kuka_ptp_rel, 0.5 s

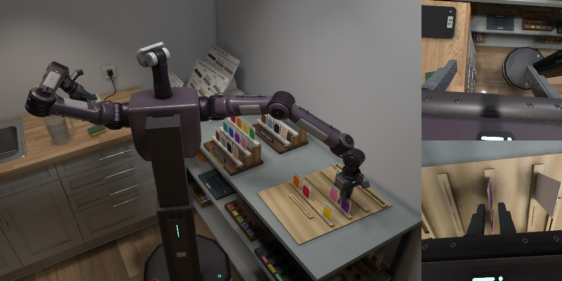R joints 60 128 -142 54 -21 53 24, -229 -738 94, 0 0 -100, -32 95 0, 20. L joints 42 131 -35 117 -54 66 50, 332 379 360, 22 -60 -77, -94 -35 0, 110. Torso joints 776. Base. Camera -1267 -130 1162, 82 -4 -57, -8 -100 -5

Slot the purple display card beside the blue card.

R: PTP_REL {A1 1.09, A2 -0.48, A3 -1.05, A4 -0.74, A5 0.27, A6 0.07, A7 -0.34}
R: GRIP(0.0)
